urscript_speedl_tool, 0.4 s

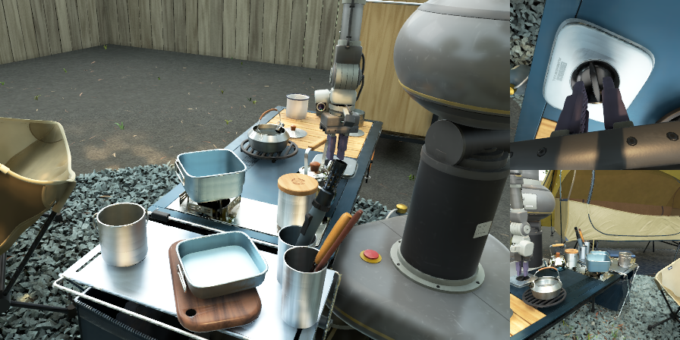R 249 461 1107, 1 100 0, -97 0 -24, 22. Camera 832, 2 42 91, 100 -4 0

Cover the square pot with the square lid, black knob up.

speedl(in_tool([-0.001, -0.001, 0.023, 0.00, 0.00, 0.00]), a=5)
rq_move(196)
